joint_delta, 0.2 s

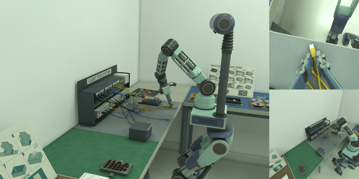R joints -20 42 -55 123 20 45 105, 297 -218 826, -34 -17 -93, -46 89 1, 13. Torso joints 294. Base. Camera -86 1823 1536, 31 -91 -27, -94 -33 2

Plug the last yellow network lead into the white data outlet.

R477475475497473519497487 B500500500
